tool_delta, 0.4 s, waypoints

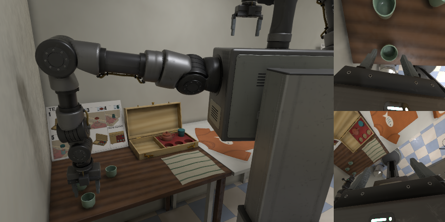R 376 -54 1077, 0 100 0, 100 0 7, 110. L -295 551 675, -5 98 17, 96 0 29, 66. Base. Camera 619, 1 31 95, 100 -2 0

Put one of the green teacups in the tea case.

R501500500 L495502530500500500460 B500500500
